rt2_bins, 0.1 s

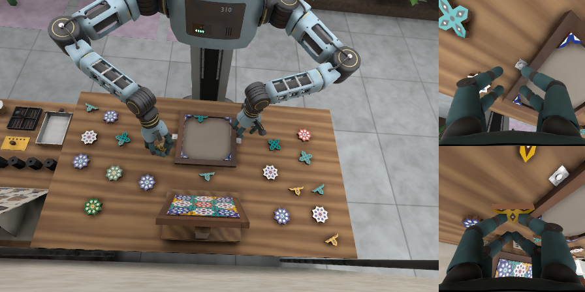R 509 -157 64, 31 21 -93, -58 82 0, 13, tips 19 -13 131, 19 16 131, -19 6 130, -19 -6 130. L 399 147 62, 0 -1 -100, 50 -86 1, 27, tips 19 22 131, 19 -22 131, -19 -22 131, -19 22 131. Base. Camera 862 -6 897, -42 6 -91, -3 100 8

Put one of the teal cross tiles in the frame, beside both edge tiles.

0 113 140 129 128 128 159 255 128 128 127 128 126 127 128 127 127 128 129 127 133 147 127 128 128 142 192 128 128 128 128 128 128 128 128 128 128 128 128 128 128 128
